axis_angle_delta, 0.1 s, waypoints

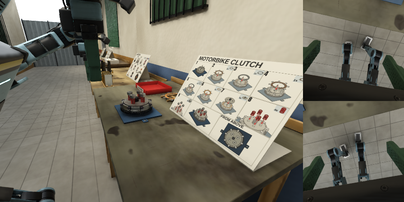R 411 -134 253, 0 0 -100, 0 -100 0, 110. L 405 155 191, 0 0 -100, 0 -100 0, 110. Base. Camera 398 -485 307, 38 85 -36, 91 -41 1

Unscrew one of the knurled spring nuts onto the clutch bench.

right position: -0.1 -0.1 0.0
left position: -0.1 -0.1 0.0
base: 2.6 -0.2 -3.0
